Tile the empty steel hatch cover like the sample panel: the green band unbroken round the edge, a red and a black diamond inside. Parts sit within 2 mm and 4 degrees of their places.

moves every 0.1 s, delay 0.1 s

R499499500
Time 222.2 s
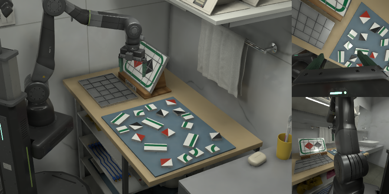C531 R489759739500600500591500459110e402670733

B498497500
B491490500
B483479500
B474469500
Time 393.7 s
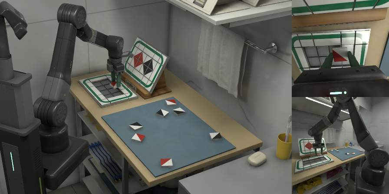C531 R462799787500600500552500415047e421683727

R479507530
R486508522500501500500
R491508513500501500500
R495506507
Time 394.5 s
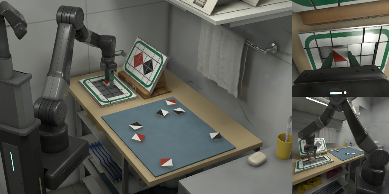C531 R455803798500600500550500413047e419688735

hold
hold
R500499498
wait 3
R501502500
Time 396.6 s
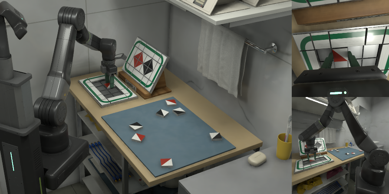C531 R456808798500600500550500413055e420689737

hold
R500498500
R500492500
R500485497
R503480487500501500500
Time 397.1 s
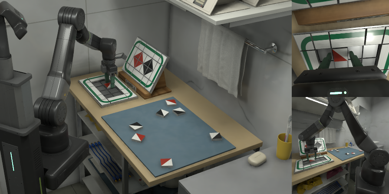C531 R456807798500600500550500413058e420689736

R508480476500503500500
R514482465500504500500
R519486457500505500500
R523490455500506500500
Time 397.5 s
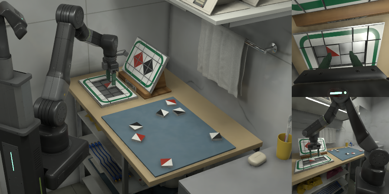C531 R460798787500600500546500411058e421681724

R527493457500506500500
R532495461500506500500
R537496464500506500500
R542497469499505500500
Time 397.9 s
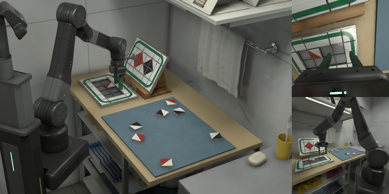C531 R471796772500600501539500408058e424678717

R545498474499505500500
R547500479500505499500
R547501482500504499500
R548501485500504500500
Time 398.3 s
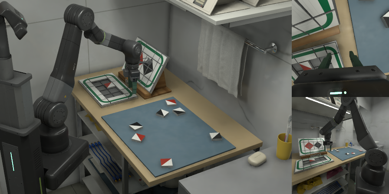C531 R491795761500600500531500405058e433680714

R549502488500504500500
R550503489500504499500
R550503490499504499500
R549504492500503499500
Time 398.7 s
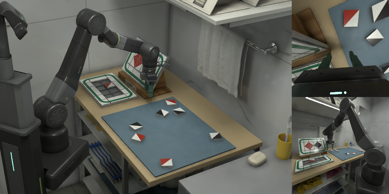C531 R512796756499600500526501403058e446686716

R545506493500503499500
R538508494500503500500
R530508496500502500500
R520509497500501499500
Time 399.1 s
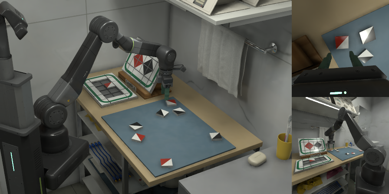C531 R533800753499600500521500402058e461697718

R511509498500501499500
R504509499
R501509500
R499508500
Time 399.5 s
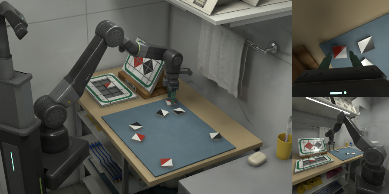C531 R538803752500600500520500402058e464700719

R499506500
R499504499
R499503499
hold
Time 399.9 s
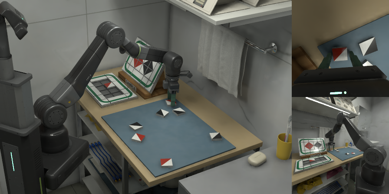C531 R538807752500600500520500402058e465701720

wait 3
R498499500
R498499501
hold
hold
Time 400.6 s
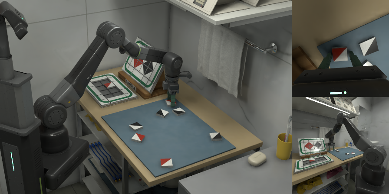C531 R538807753500600500520500402058e465701720

hold
R498499499500500500460
R498499499500500500460
R499498500500500500460
hold
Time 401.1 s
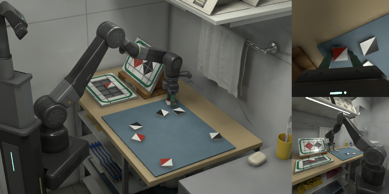C531 R538807753500600500520500402058e465701720

hold
R499499499500500499460
R499499499500500499490
R499499500500500500490
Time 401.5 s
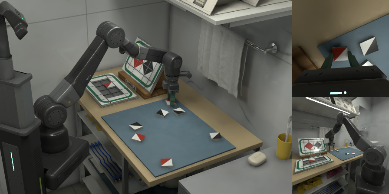C531 R538807753500600500520500402047e465701720

R499495500500500500490
R499487499
R491481500
R478481501500499500500
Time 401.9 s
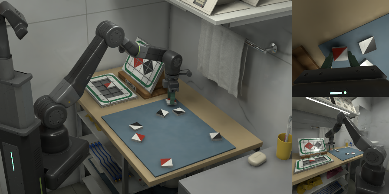C531 R538804753500600500520500402047e464700719

R464484502500498500500
R453487503500497500500
R447491504500496500500
R444493505500496501500
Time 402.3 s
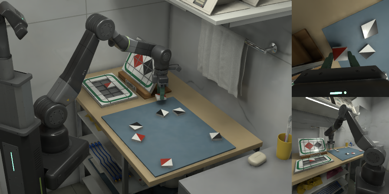C531 R521798754501600500523500403047e454691717

R444494506500496501500
R445495507500497500500
R445496508500496500500
R445497510500496501500
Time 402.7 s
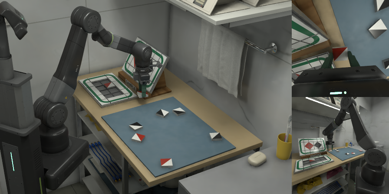C531 R498796756501600500528500404047e439682714

R446498512500496501500
R447498516500496500500
R448499519500495500500
R450500523500495501500
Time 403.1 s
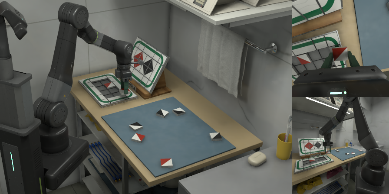C531 R475795762501600499534499406047e426677712

R454501528501495501500
R457502533501494501500
R462504537500494501500
R467506540500494500500
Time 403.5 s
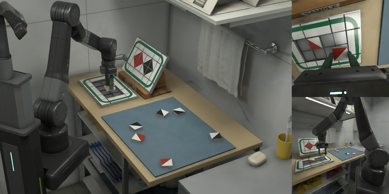C531 R456796774500600500542500409047e417676715

R474508538500495500500
R480509532501496501500
R486510523501497501500
R492510514
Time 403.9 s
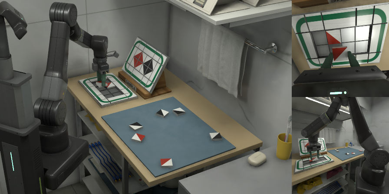C531 R445800789500600500548500412047e413681725

R496508507501499500500
hold
hold
R500499499
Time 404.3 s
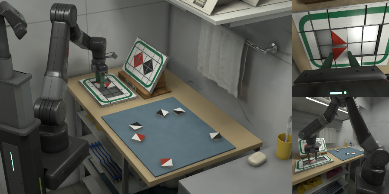C531 R443803792500600500549500413047e413683729

hold
hold
hold
R501499499
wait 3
R501502499
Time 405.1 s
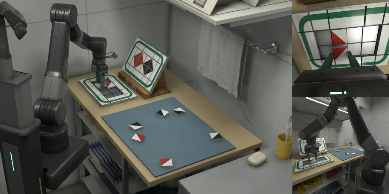C531 R443803792500600500549500413047e413683729

R502505499
R501507499
R500506499
R500506499
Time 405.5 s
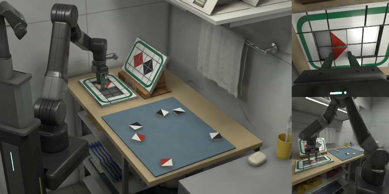C531 R444805792500600500549500413047e414684731

R500505499
R500504499
R500503499
hold
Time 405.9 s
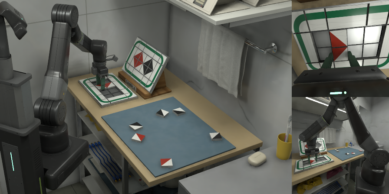C531 R444807792500600500549500413047e414685732

hold
R500499499
hold
hold
hold
R500499499500500500511
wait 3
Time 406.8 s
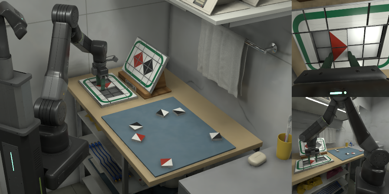C531 R444808792499600500550500413047e414685732

hold
R500493499
R501486498
R506483488500501500500
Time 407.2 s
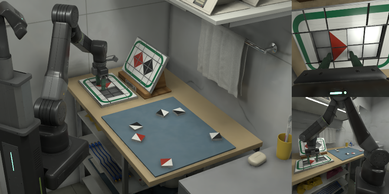C531 R444806791500600500549500413058e414684730

R512484475500502500500
R518487462500503500500
R522489454500503500500
R524491450500504499500
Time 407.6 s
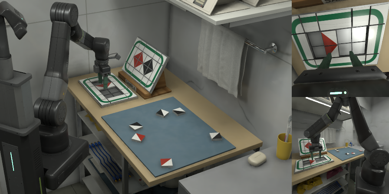C531 R450800780499600500547501412058e416678719

R524493449500504499500
R524495449499504500500
R525495449499504500500
R525495449499504500500
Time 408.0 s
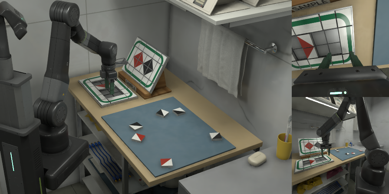C531 R461797758500600500542500409058e419673707

R524496449500504500500
R524497449500504499500
R525497449499504499500
R525497450499503499500
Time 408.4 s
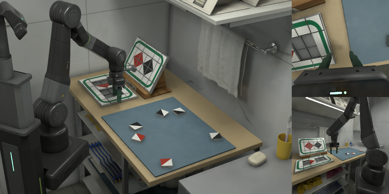C531 R472796737500600501536501407058e421671697

R525498450499503500500
R525498449499504500500
R525499449499504500500
R525499449499504499500
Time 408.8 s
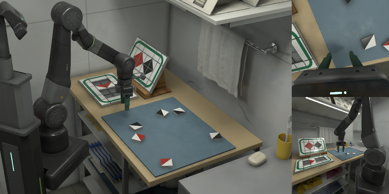C531 R483795716499600501531501405058e425670690

R525499450499504499500
R525499450499504499500
R525500449499504500500
R525501449499504500500
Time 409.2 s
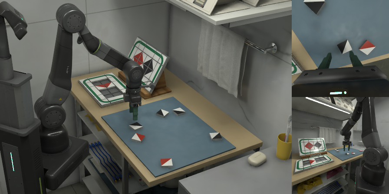C531 R494795695500600501525501403058e431671684

R525501449499504500500
R525501450499504499500
R526501450499504499500
R525501450499504500500
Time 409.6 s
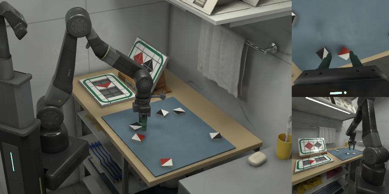C531 R505795673500600500520500402058e440673678

R525502449500504500500
R525503449500504499500
R525504450499504499500
R524505452499503500500
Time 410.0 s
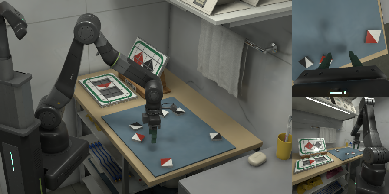C531 R515796654500600501515501401058e448677672

R523506453499503500500
R520507459499503500500
R516507467499503499500
R511508477
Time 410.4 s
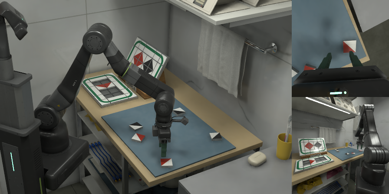C531 R526800633500600500509500400058e460684661

R507509486500501500500
R503509494500501500500
R500509499
R499508500
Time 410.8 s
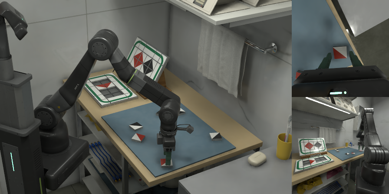C531 R529803628500600501508501400058e463687659

R500507501
R500506500
R499504501
R499502501
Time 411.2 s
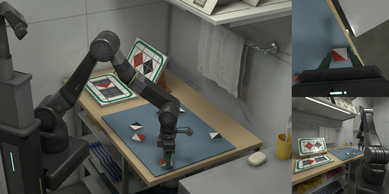C531 R529806628500600500508500400058e465688658

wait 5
R499499501
hold
hold
hold
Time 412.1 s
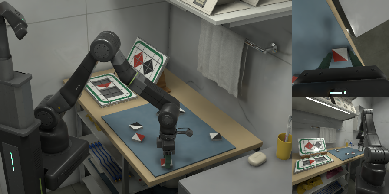C531 R529807628500600500508500400058e465688658

R499500501500500500460
R499500501500500500460
R499499500500500500460
R499499500
hold
R500500501499500500490
R500497501500500500490
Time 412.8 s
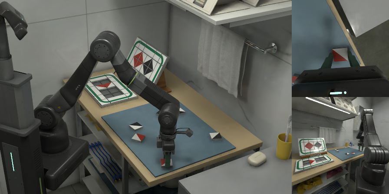C531 R529807628500600500508500400047e465688659

R499489501500500500490
R497483505500498500500
R492482517500495500500
R488485530500491500500
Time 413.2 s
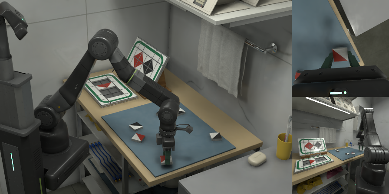C531 R528802631500600500511500401047e461685661

R483488541500487500500
R480491547500485500500
R478494549500485500500
R478495550500485500500
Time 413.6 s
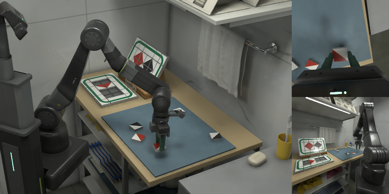C531 R521798647500600500528500404047e454680667

R479496550501484500500
R479496550501484500500
R479497549500485500500
R478497550500485500500
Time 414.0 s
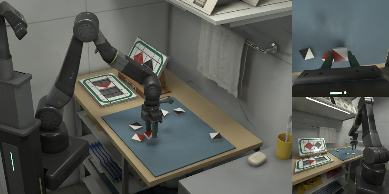C531 R510796671501600499552499415047e443675678

R478497550501484501500
R479498549501484501500
R479498549501485500500
R479498550501485500500
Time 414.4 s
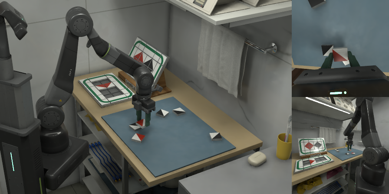C531 R502796689500600500568500427047e437673684

R479498550500484500500
R479499550500484500500
R479499550501485500500
R478499549501485500500
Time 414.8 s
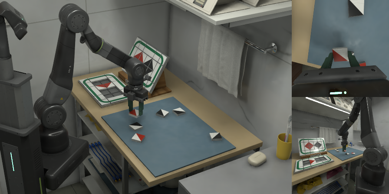C531 R493795710500600499583499445047e430672690

R479500549501484500500
R479500550501484501500
R479500550500484501500
R479500550500485500500
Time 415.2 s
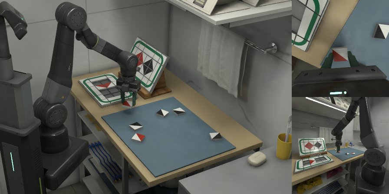C531 R482796734500600499595500468047e426672699

R479501550501485500500
R480501550501484500500
R479501550501484500500
R479501550501485501500
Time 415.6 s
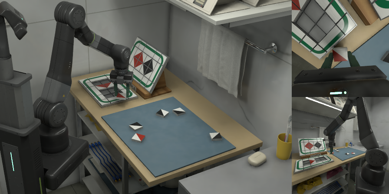C531 R474796752501600500599499488047e424674706

R479501549501485501500
R480502550500484500500
R480502550500484500500
R479503549501485500500
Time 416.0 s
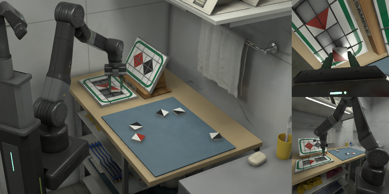C531 R465797773500600499599500512047e422678716

R479503548501485500500
R479503548501485500500
R480504547501485500500
R482506542501486500500
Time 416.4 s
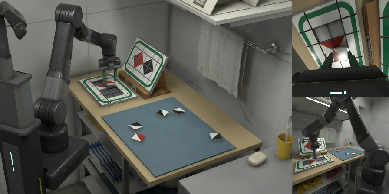C531 R454799796500600500593500536047e418685731

R485507536500488500500
R488507527500491501500
R492507518501495501500
R495505510501497500500
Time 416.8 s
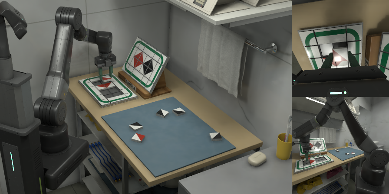C531 R449803809500600500587500548047e416691740

R498502504
R500500500
hold
hold
